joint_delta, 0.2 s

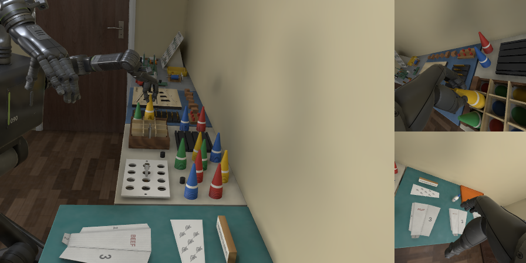R joints 143 63 -82 104 -86 108 -131, 400 -320 435, 0 0 -100, 99 -15 0, 96, tips 15 -12 123, 21 106 124, 4 106 125, -13 107 122, -28 104 102. L joints 139 101 -118 120 50 -96 74, 370 553 159, 3 5 -100, -50 -86 -6, 12, tips 15 -32 124, 24 -58 126, 6 -59 126, -10 -43 56, -22 -42 51. Torso joints 212. Base. Camera 819 -1018 680, -12 92 -38, 98 17 10

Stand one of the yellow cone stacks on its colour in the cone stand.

L488495490511486504520488t501488497i498506498m500506498r500500500l500500500
